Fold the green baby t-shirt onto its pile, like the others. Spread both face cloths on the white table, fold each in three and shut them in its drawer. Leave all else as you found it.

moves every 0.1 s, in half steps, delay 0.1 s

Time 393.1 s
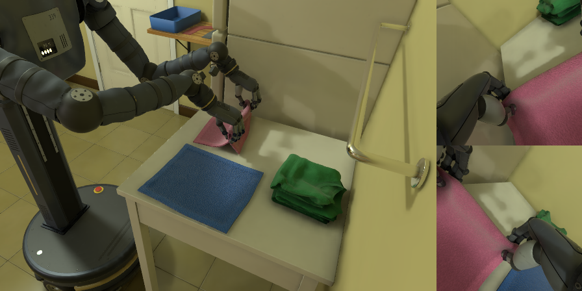C538 R513642445513599499599487493003t516539623i522556626m504557625r488551622l472553609e428588386 L530642490513599496406514531005t515460622i520439624m504439625r488442622l473440609e433632528

R476484509499500490500 L478484509497498490500t501492497
R476486507499500490500 L479486511498498492500
R478488507499500490500t500512496 L479488511498496492500r500501500
R480492507500502492500 L482490509498498492500
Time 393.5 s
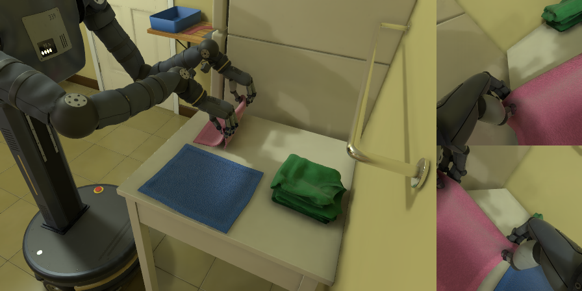C538 R509639447521598498598479493003t516539623i522556626m503557625r488551622l473553609e427589383 L526639492520598494407521529005t516459622i521439625m504439625r487443622l473441609e429634530

R484494507500502494500 L484492505498498494500
R490498503i499490496r500499500 L490496505
Lt501492497
hold
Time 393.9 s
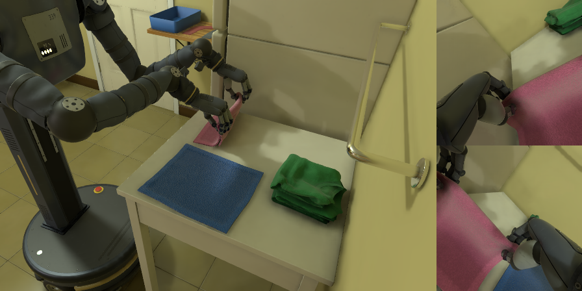C538 R505637448525597498596475492002t517539623i522557626m503557625r488551622l473553609e426590382 L523637494524597493407525527005t516459622i521439625m505439625r487443622l473441609e425636531

hold
hold
hold
hold
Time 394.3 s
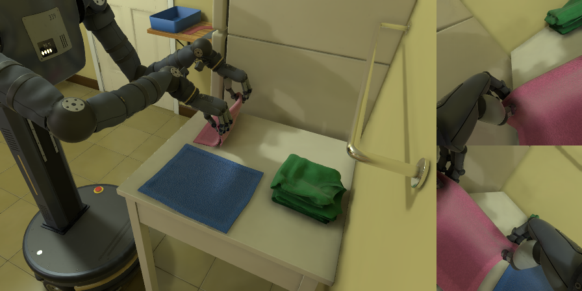C538 R505637448525597498596475492002t517539623i522557626m503557625r488550622l473553609e426590382 L523637494524597493407525527005t516459622i521439625m505439625r487443622l473441609e425636531

hold
hold
L500498500500500498500
hold
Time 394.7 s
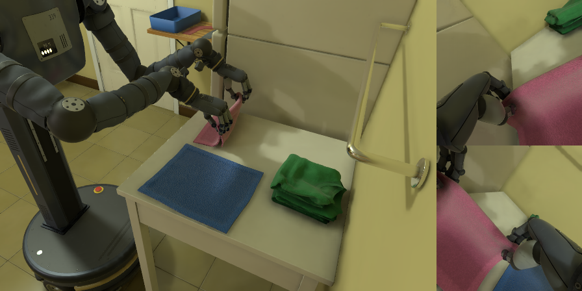C538 R505637448525597498596475492002t517539623i522557626m503557625r488550622l473553609e426590382 L523637494524597493407525527005t516459622i521439625m505439625r487443622l473441609e425636531

L500500500
hold
hold
R494500504500498496500 L494502502500500498500
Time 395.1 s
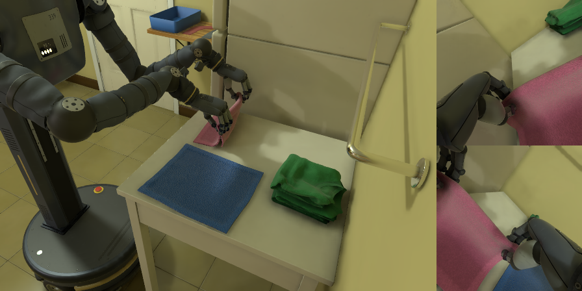C538 R505637448525597498596475492002t517539623i522557626m503557625r488550622l473553609e426590382 L523637494525597493407526527005t516459622i521439625m505439625r487443622l473441609e425636531

R488502509500498492500 L490502507498498494500
R482504509497498490500 L488504507497498490500
R480504509497498490500e496506496 L486506507497498488500
R481506511499498488500e496508496 L484508509497496488500
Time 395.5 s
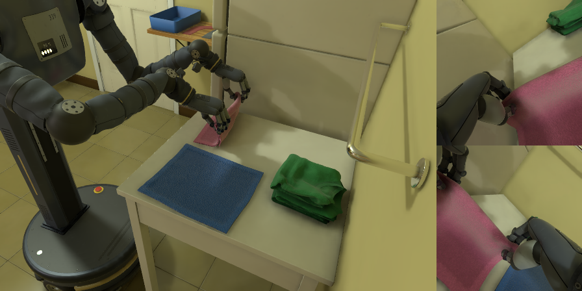C538 R503638449530595497595469494002t517540623i522557626m503557625r488550622l473553609e425592381 L521638495530595492408531525005t516459622i521439625m505439625r487443622l473441609e419638532

R481506511499500486500 L484508509497496488500
R479508511499498486500 L484508509497496486500
R477510511499498486500 L482510509497496486500
R477512511499498488500 L480514509497498486500
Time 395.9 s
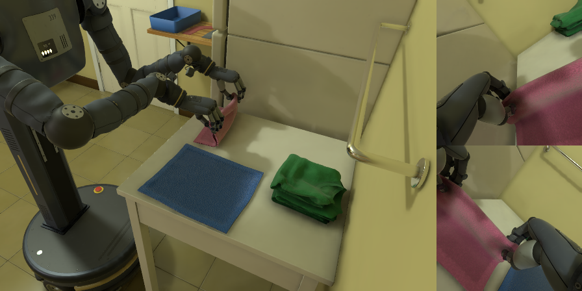C538 R499639452540592497591460495002t517540623i522557626m503557625r488550622l473553609e423596381 L518639497539591491411540522005t516459622i521439625m505439625r487443622l473441609e410641533

R478512509499498488500 L480516509497498488500
R480518507499498488500 L480518509497496488500
R482520507499498488500 L482518507497496488500e456502510
R482520507499500490500 L482520507497498490500e461498518
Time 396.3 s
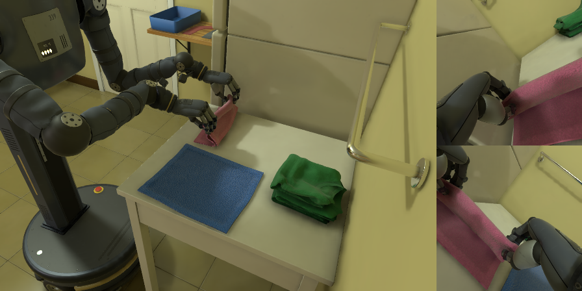C538 R495643454548587497587452496002t517540623i522557626m503557625r488550622l473553609e421601381 L514643499548587490415549519005t516459622i521439625m505439625r487443622l473441609e400642534

R484518507499500490500 L484520507497498490500e465498516
R486520507500498492500 L484518505498498492500
R488518505500498494500 L486516505500498494500
R490516503500500494500 L490516505500500494500
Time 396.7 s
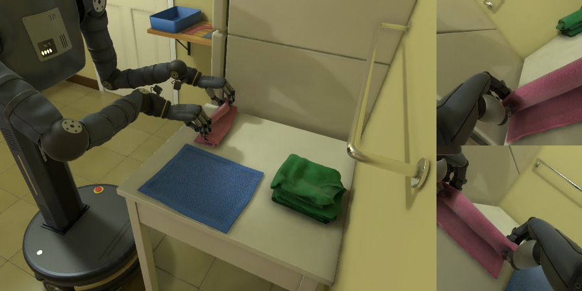C538 R492647455554584497584446497002t517540623i522557626m503557625r488550622l473553609e418604381 L511647500554584489418555517005t516459622i521439625m505439625r487443622l473441609e392642536

R490516503e496506504 L492516504e485496513
R492514502500500496500 L494514504500500496500e489494519
R496510502 L494512502e491496515
R496508502 L496508500
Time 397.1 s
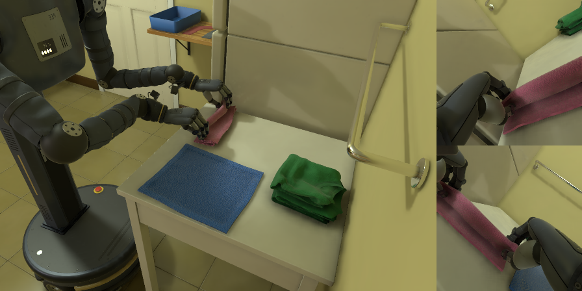C538 R490650456557582497582443497002t517540623i522557626m503557625r488550622l473553609e418606382 L510650501556582489420558517005t516459622i521439625m505439625r487443622l473441609e390641539

R498502500
hold
hold
Rm501495498 L500500500498500500500
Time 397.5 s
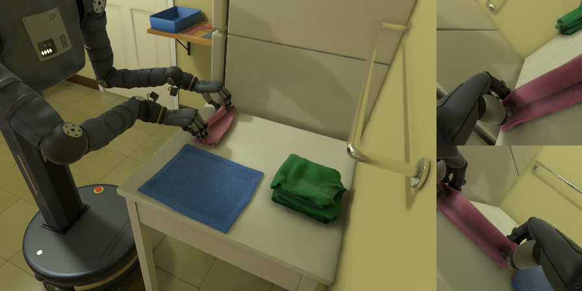C538 R490650456557582497582443497002t517540623i522557626m503557625r488550622l473553609e418606382 L509650501557582489420558517005t516459622i521439625m505439625r487443622l473441609e389641539

Rt500507497i499492497m501497498r500503500l500502500
R498498500t499500500i499498499m501499499r500507500l500506500 L498498500
R498498500502500500500t498493501i499503499m500503499r500507500l500509500
R496498500t498492502i499504500m500504500r500508500l500506500 L496498502t501496499i500506499m500503499r500499500l500499500
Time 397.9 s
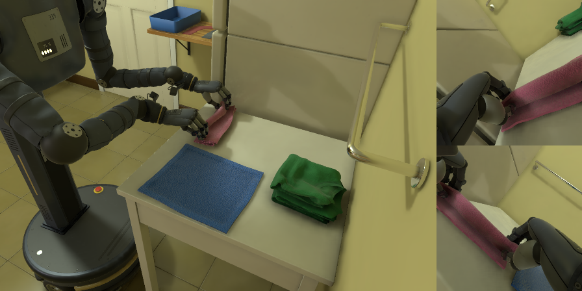C538 R489650456557582498582443497005t516538623i521558625m504558625r488556621l473558609e417606382 L509650501556582488420558516005t516459622i521439625m505439625r487443622l473441609e389641539

Rt498492501i500505500m500505500r500507500l500507500 Lt500505501i500501500m499500500r500495500l500495500
R496498502t499494500i500505500m500504500r500507500l500506500 L496498502t499510502i500498500m499498500r500493500l500493500
R494498502t500497500m500503500 L494498502500500502500t499512502i500496500m500496500r500493500l500493500
R494498504500500502500t500498500i500503500m500503500r500504500l500504500 L494498502t499511502i500495501m500496500r500495500l500495500
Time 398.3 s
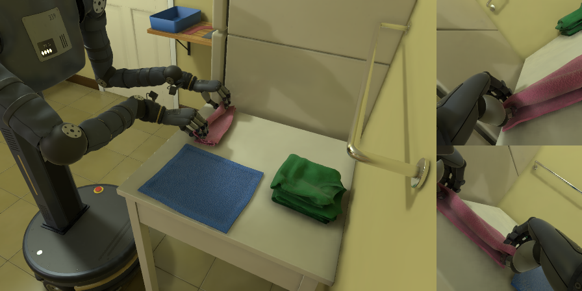C538 R489650456557582498582443497018t515530624i521563625m504563625r488563621l473565609e417607382 L508650501556582488420557516012t515466623i521438625m504438625r487438622l473436609e389641540

R494498504t500497500i500503500m500504500r500504500l500504500 L492500502500500504500t500506501m500496500r500496500l500496500
R492498504500500502500 L490500505i500497500r500497500l500497500
R488498505500500504500t500497500i500503500m500503500r500503500l500503500 L490498505500500502500t501502500i500497500m500497500r500497500l500497500
R488498505500500504500 L488496505500500504500
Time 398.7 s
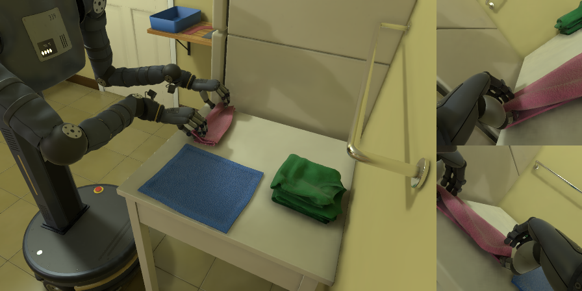C538 R487649457555583498583445497025t514527624i521567625m504567625r488568621l473569609e417607382 L506650502554583489418556516025t515473625i521433626m504433625r487433622l473431609e387640541

R488498505500500504500t501498500i500502500m500502500r500502500l500502500 L488496505t500502500i500498500m500498500r500498500l500498500
R486496507500500504500 L486498505500500504500
R484496507500500504500t500498500i500501500r500502500l500502500 L484498507502500504500t500502500i500499500m500499500r500498500l500498500
R482496507500500504500i500501500r500501500e504496502 L482496509502500506500m500499500
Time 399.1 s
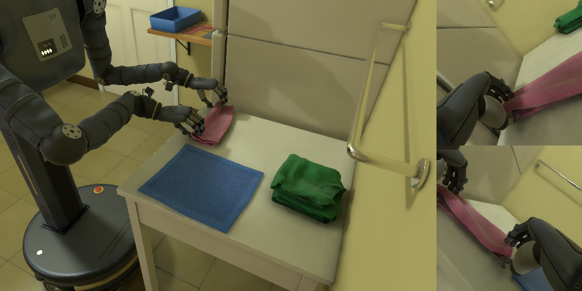C538 R484649458553585498585447497029t515525624i521569625m504569625r488569621l473571609e417607382 L504649503552585489417553516028t515475625i521431626m504431625r487431622l473429609e386640542

R484496507500500506500t500498500i500502500m500502500r500502500l500502500 L484496507500500506500t500502500i500498500m500498500r500498500l500498500
R486494507500500506500 L486494505500500506500
R488492507500502506500t500497500i500503500m500503500r500502500l500502500 L488492505502500506500t500503500i500497500m500497500r500498500l500497500
R490486505500502508500 L490486505502500506500t500502500m500498500l500498500
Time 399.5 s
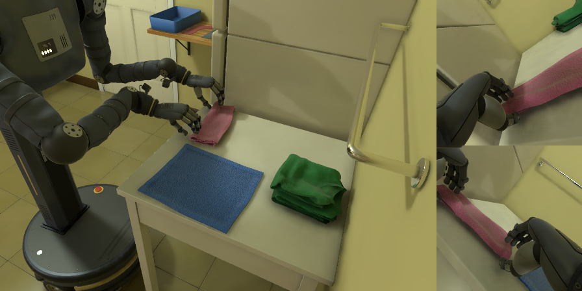C538 R480648460549587498587451496033t515523624i521571625m504571625r488572622l473573609e418607383 L500648505548587490414549517033t515477625i521429626m504429625r487429622l473427609e385639545

R492482504500502508500t500497500i500503500m500503500r500503500l499503500 L492482504500502508500t500503500i500497500m500497500r500497500l500497500
R492476502500502508500m500502500 L494476504500502508500
R494472502500502508500t500497500i500503500m500502500r500503500l500503500 L494472504502502508500t500503500i500497500m500497500r500497500l500497500
R496470502500502506500i500502500l500502500 L494468502502502508500
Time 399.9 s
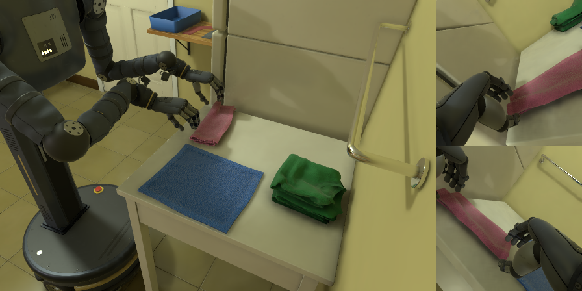C538 R478644461544590498590456495038t515520624i521574625m504574625r488574622l472576609e419606383 L498644506543590490412544518038t515480625i521426626m504426625r487426622l473424609e387638548

R496470502500502506500m500501500e512484503 L496470500502500506500i500499500m500499500
R498480500 L498480500500500504500
hold
hold
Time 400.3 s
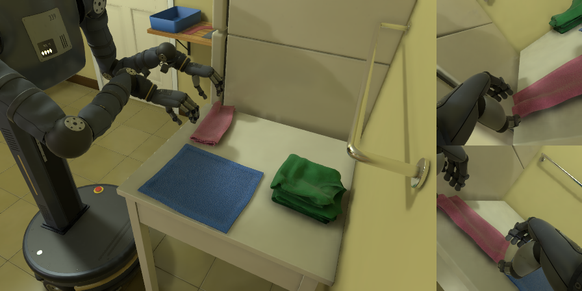C538 R478639461541591498591459494041t515519624i521575625m504575625r488576622l473578609e420603384 L497639506540591491411541519041t515481625i521425626m504425625r487424622l473422609e392637550

R500500500
R500500498 L500500498
R503498486500502502500 L505498486500502502500
R509494474500504504500 L511494473502504504500
R512492463500504506500 L512492465502504504500
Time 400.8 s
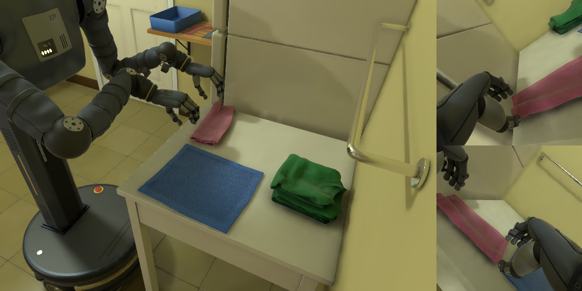C538 R479638458540592497591460492041t515519624i521575625m504575625r488576622l473578609e420602382 L498638503538592491410539521041t515481625i521425626m504425625r487424622l473422609e395638549

R512494459500504506500t500499500i500501500m500501500r500501500l500501500 L514494461502504506500t500501500i500499500m500499500r500499500l500499500
R512494455502504508500 L516494457502506508500
R513492451502504508500m500501500r500501500l500501500e490482464 L516492453502506508500t500502500l500499500
R515492447500504508500t500499500m500501500e490478462 L515494449502506508500t500501500
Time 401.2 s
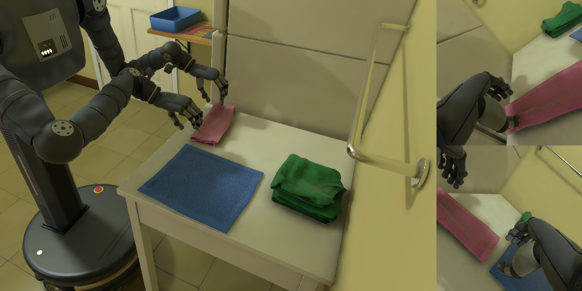C538 R481637448534594497593466489043t515518624i521576625m504576625r488576622l473578609e418600374 L502637494533594491409534525043t515482625i521424626m504424625r487424622l472422609e405639543

R515494443500504508500i500501500m500501500r500501500l500501500e488480463 L517494445502508508500t500501500i500499500m500499500r500499500l500499500
R515496439500506508500e486482461 L519494441502508508500
R517496439501506510500t500499500m500501500r500501500l500501500 L519496439502508508500t500501500r500499500l500499500
R517496437501506510500 L519496437504508508500
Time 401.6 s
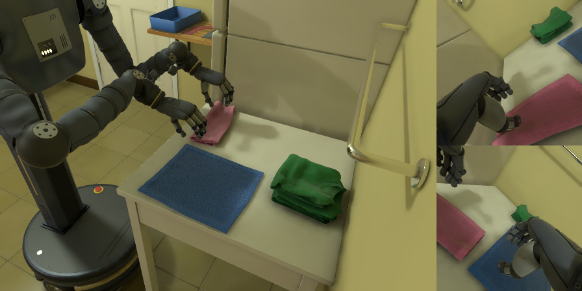C538 R484636435528596496595472485044t514517624i521577625m504577625r488577622l473579609e415595366 L505636481527596491409528531045t515483625i521423626m504423625r487423622l472421609e416639535

R515496435503506510500t501498500i500501500m500501500r500501500l500501500 L519498435505508510500t500501500i500499500m500499500r500499500l500499500
R513498433503506510500 L517498433503508510500
R514498431501506510500i500501500m500501500r500501500l500501500e480480467 L517498433503510510500t500501500i500499500r500499500l500499500
R514500431501506510500t500499500r500501500e482476469 L517500433503510510500
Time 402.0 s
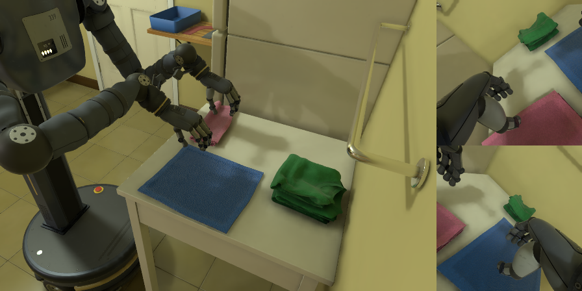C538 R487635421520598496596480481047t515516624i521578625m504578625r488578622l473580609e410592358 L509636466519598493410520538046t515484625i521422626m504422625r487422622l472420609e427636524

R513500433503508510500i500501500m500501500r500501500l500501500e482480471 L516500431502508508500t500502500i500499500m500499500r500499500l500499500e548478465
R511504433503508510500r500501500e481486475 L514502431504508508500e555470483
R511506433502508508500t500499500i500501500m500501500r500501500l500501500e481488477 L515506435504510508500i500499500r500499500l500499500e553468483
R509508437502508508500 L515510435502510508500e547468482
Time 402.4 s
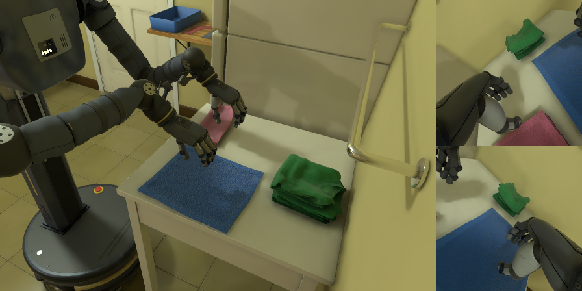C538 R489636408513599497596486475048t515515624i521578625m504579625r488579621l473581609e407589354 L512636453513599495411514544048t514485625i521422626m504421625r487421622l472419609e436632519

R509512439502510508500i500501500r500501500l500501500 L511512435502508508500i500499500m500499500r500499500l500499500e543470476
R507514442502510508500 L511512439504508506500e541468478
R505516446502508508500t500499500m500501500r500501500 L509514443502508506500t501501500r500499500e535470476
R505514450502506506500 L509516447502506506500e531470474
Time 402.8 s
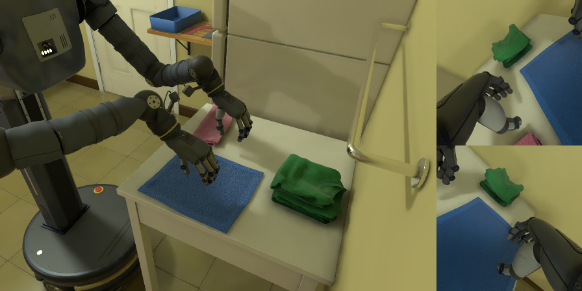C538 R491639393506600499594493468050t515515624i521579625m504579625r488580621l473582609e403587349 L514639438506600497414507550050t515486625i521421626m504420625r487420622l472418609e447623513

R505516452500506506500i500501500l500501500 L507516450502506506500i500499500l500499500e529470474
R504516456500506506500 L506514454502506506500e529470478
R502514460502506506500 L506514458502506504500e525472479
R502512466502506504500 L506512462502506504500e515478475
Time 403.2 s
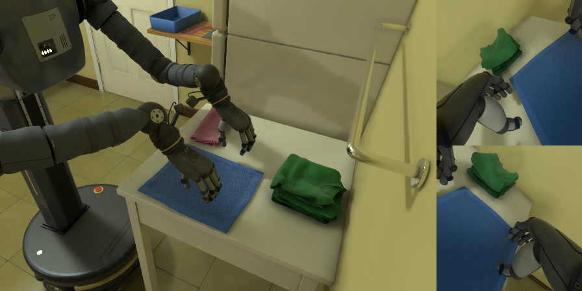C538 R492642384502600499593498464051t515514624i521580625m504580625r487580621l473583609e401587348 L516642429502600500416502554051t515486625i521420626m504420625r487420622l472417609e452618509

R503510472500504504500 L504510468e507486474
R501506484 L501506482500502502500
R500502494
hold
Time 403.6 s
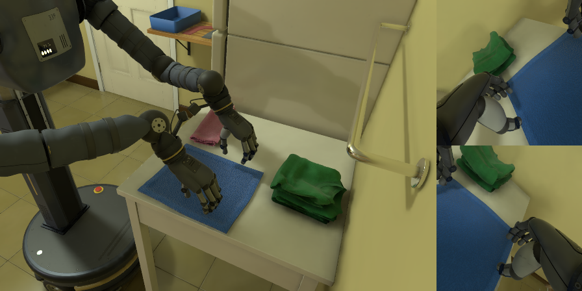C538 R492644379500600500592500462051t515514624i521580625m504580625r487580621l473583609e400586347 L516644423500600500417500556051t515486625i521420626m504420625r487420622l472417609e455614504

hold
R500504500 L500504500
R500508500 L500510500
R500512500 L500514500
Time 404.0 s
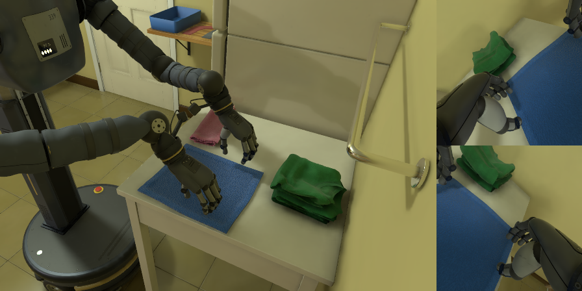C538 R492645379500600500592500462051t515514624i521580625m504580625r487580621l473583609e400587347 L516645423500600500417500556051t515486625i521420626m504420625r487420622l472417609e454615504

R500514500 L500514502
R500516500 L500516500
R500518500 L500518500
R500518500 L500518500
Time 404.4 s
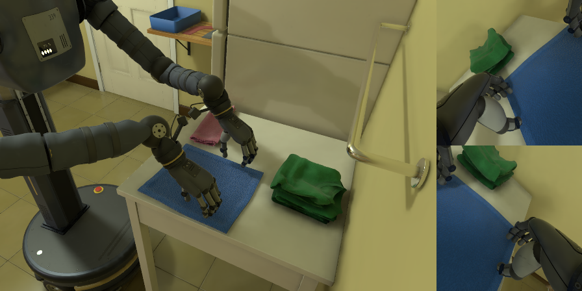C538 R492649379500600500593500462051t515514624i521580625m504580625r487580621l473583609e400589348 L516649423500600500417500556051t515486625i521420626m504420625r487420622l472417609e453616504

R500518500 L500518500
R500516500 L500516500
R500514498 L500514500
R500512498 L500512500498500500500
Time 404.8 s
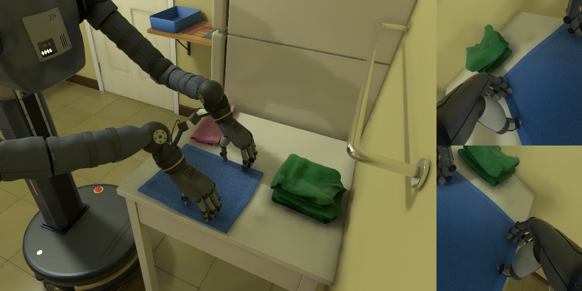C538 R492652379500600500593500462051t515514624i521580625m504580625r487580621l473583609e400590348 L517652423500600500417500556051t515486625i521420626m504421625r487420622l472417609e453617504

R500512500 L500512500
R500508500 Lm501499500
hold
Rr500498500l500497500 Lt500499500i500501500r500503500l500504500
Rt500506500i500497500m500499500r500495500l500494500 Lt500494499i500503499m500501500r500506500l500507500
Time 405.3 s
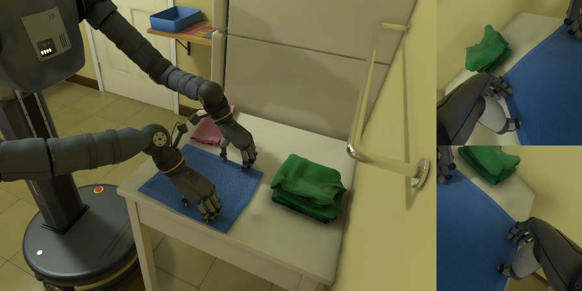C538 R492653379500600500593499462051t515514624i521580625m504580625r487580621l473582609e400591349 L517653423501600499417501556051t515487625i521420626m504421625r487420622l472418609e452617504

Rt501512499i500494500m500497500 Lt501489499i500506500m500503500
Rt501516498i500492499m500496499r500496500 Lt501485498i500507499m500504499
Rt501514497i500492499m500495499r500497500l500497500 Lt501486498i500507499m500505499r500502500l500502500
Rt500509498i500493499m500495499r500495500l500496500 Lt501490499i500507499m500505500r500504500l500503500
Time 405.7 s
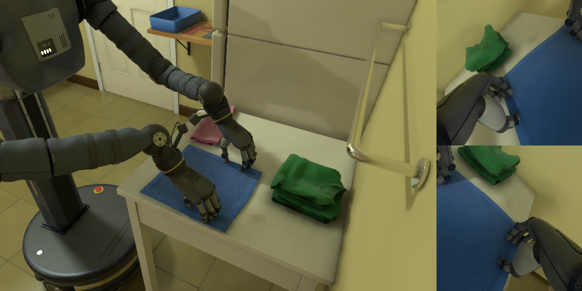C538 R492653379500600500593499462032t516528623i521573625m504577624r488575622l473577609e400591349 L517653423501600499417501556034t516474623i521426625m504424624r487426622l472424609e452617504

Rt500503500i500496500m500496500r500495500l500495500 Lr500505500l500504500
Rt500499501r500496500l500496500 Lt500499500m500503500r500505500l500505500
Rt500499501i500498500m500498501r500497500l500497500 Lm500503500r500504500l500505500
Rm500497501r500497500l500497500 Lt499503501r500503500
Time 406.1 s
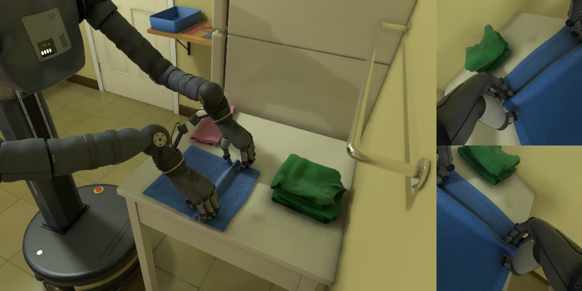C538 R492653379501600500593499462026t516530622i521570625m504573624r488569621l473572609e400591349 L517653423501600499417501556026t516470622i521430624m504428624r487432622l472430609e452617504

Rt500501500i500497500 Lt500502501m500502501
Rt500505499i500495500m500496500r500498500l500497500 Lt500496500i500504500m500503501
Rt500507498i500494499m500496499r500498500 Lt500493498i500506499m500504500r500501500l501501500
Rt501509498i499494499m500496499r500498500l500497500 Lt500491497i500507499m500504499r500502500l501502500
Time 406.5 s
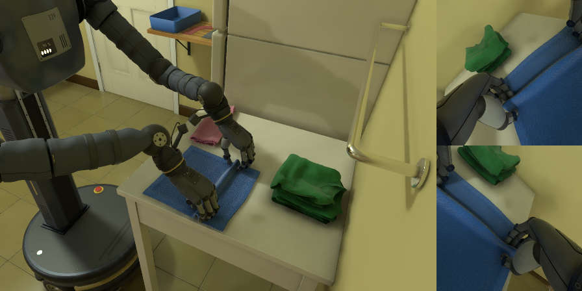C538 R492653379501600500593499462019t516534622i521566624m504569625r488567621l473568609e400591349 L517653423501600499417501556020t516468623i521433624m504432625r487433622l472432609e452617504

Ri499495499m500497500r500497500 Lt501492498i500506499m500504499r500503500l500503500
Rt500505499m500497500l500498500
Rt500504500i500497500m500497500r500497500l500498500 Li500503500r500502500l500502500
Ri500497500l499497500 Lt500497500i499503500m500502501r500502500l500502500
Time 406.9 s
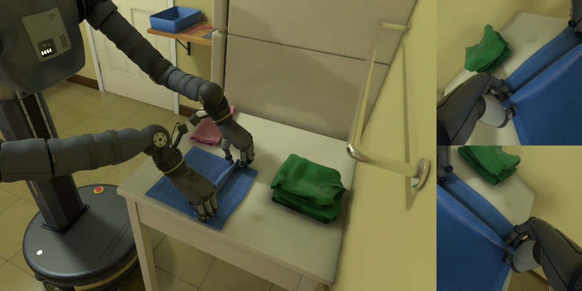C538 R492653379500600500593499462008t516541621i520562624m504565624r488564621l473566609e400591349 L517653423501600499417501556009t516461621i521438623m504435623r487436622l472434609e452617504

Rt500503500i500496500m500497500r500497500 Li499504500m500502501r500502500l500502500
Rt500504499i500496499m500497500r500497500l500497500 Lt500497499m500503500r500503500l500503500
Ri500495499m500497500r500497500l500497500 Lt500496499i500504499m500503500r500503500l500503500
Rt500504499i500495499m500497500l500497500 Li500504499r500503500
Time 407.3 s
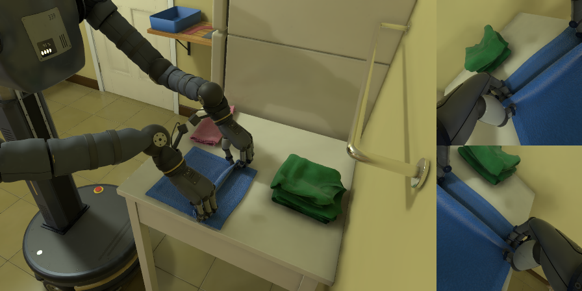C538 R492653379500600500593499462005t516542621i521561624m504562624r488560621l473562609e400591349 L517653423501600499417501556005t516459621i521440624m504438624r487439622l472438609e452617504

Rt500505499r500498500 Li500504499m500502500l500502500
Ri500495499l500498500 Lt500496499i500505499m500502500
Rt500506498i500494498m500497499r500498500 Lr500501500
Rr500498500l500498500 Lt500495499m500502500r500501500l500501500
Ri500493498 Li500505499
Rt500506498 Lm500502500r500501500l500501500
Lt500494498i500506499m500503500r500502500l500502500
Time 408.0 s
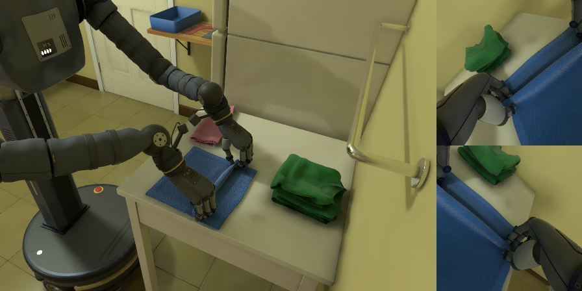C538 R492653379500600500593499462003t517542622i521560625m504561624r488557621l472559609e400591349 L517653423501600499417501556003t516459622i521441624m504440624r487442622l472440609e452617504

hold
Rm500497499
Lt500493498i499507498m500503499r500501500l501501500
Lr500501500
Lm500503499
L498510504t500492497i500507498r500501500l500501500
Lm500504499
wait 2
R498496500500500500500 L498502504502500500500r500501500
R498488500500500498500 L496496506
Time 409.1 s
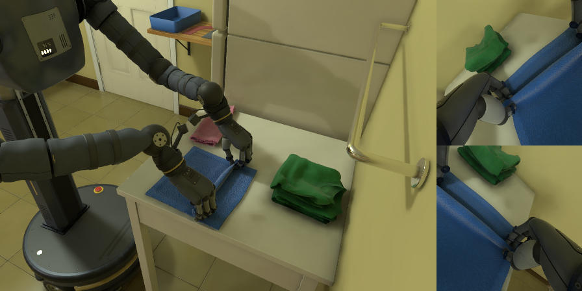C538 R492653379500600500593499462003t517542622i521560625m504560624r488557621l472559609e400591349 L516653423501600499417501556002t516459622i521441625m504441625r487445622l473443609e452617504

R496482500500502496500 L496488506500500498500i500508498l500501500
R494478500498500496500t500507497r500499500l500499500 L494480504498500496500
R492476502498500496500 L492476506498500496500t500491497
R490474505498500494500 L490476507498500496500i499508497
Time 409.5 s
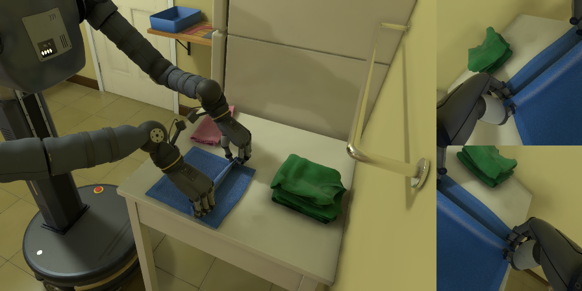C538 R491649379503600499592497462003t517542622i521560625m504560624r488556621l472558609e398590347 L515650424503600498418503556002t516459622i522442625m504442624r487446622l473444609e452618506

R488474505498500492500t500507498 L488476507496500494500m500504499r500501500
R486474507498500492500 L486476507496500492500l500501500
R482476509498500492500 L483474511496500492500
R479476511495500490500m501497500e485494489 L479474513494500492500
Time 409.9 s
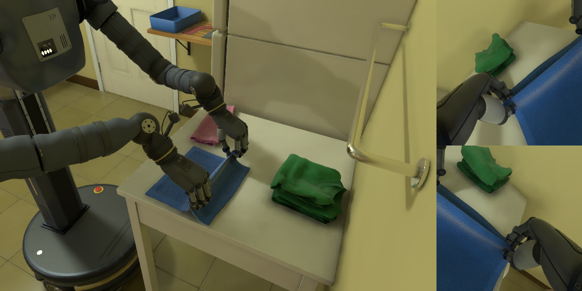C538 R489644380509600497592491462003t517542622i521560625m504560624r488556621l472558609e395589345 L513644425508600495418509556001t516459622i521442625m504442625r487447622l472445609e451620510

R475478513495500488500i499492498e483494489 L477480513493500490500
R473482513495500488500t500507497m500496499e481498489 L475482513493500490500
R471488516495502488500r500499500l500499500 L471486516493500490500
R471492516493502488500t500508497i499492497 L471490518493498488500
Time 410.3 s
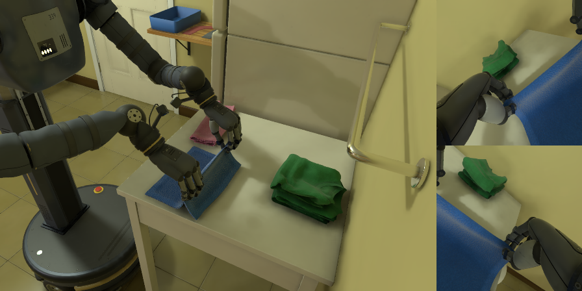C538 R484639383518598493591481462003t517542622i521560625m504560625r488556621l472558609e391589342 L508640428515598490419518555001t516459622i521442625m504442625r487447622l472445609e447624516

R471494516493502488500 L471494516491498488500
R471496516495502488500 L471496516491498488500
R473500513495502488500 L475500515493498488500
R475502511495500488500 L477502513493500490500
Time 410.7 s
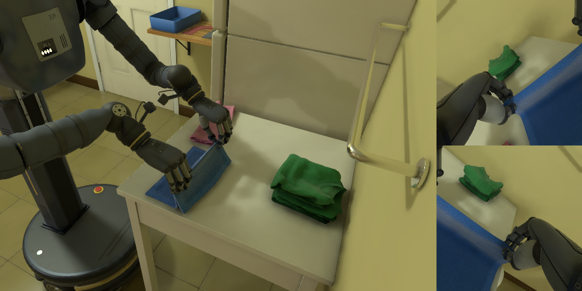C538 R478638386527596489588471462002t516542622i521560625m504560625r488555621l473557609e388591342 L502638431524596485420529553001t516458622i521442625m504442625r487447622l472445609e441628523

R477506511495500490500 L479506511494500492500t501491497
R481506511496500492500 L479506511496500492500
R483506511496500492500 L483508511496500492500e485508523
R484506509498500494500e496504500 L486506509496500494500e487504521
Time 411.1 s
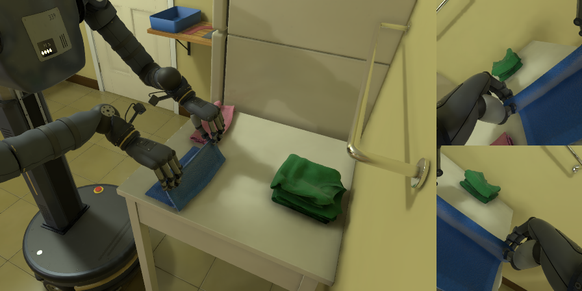C538 R474638388533593486586464463002t516542622i520560625m504560625r488555621l473557609e385594342 L498639433529594481422535551001t516458622i521441625m504442625r487447622l472445609e437630526

L490504505
R498500500500500498500
hold
R500502500
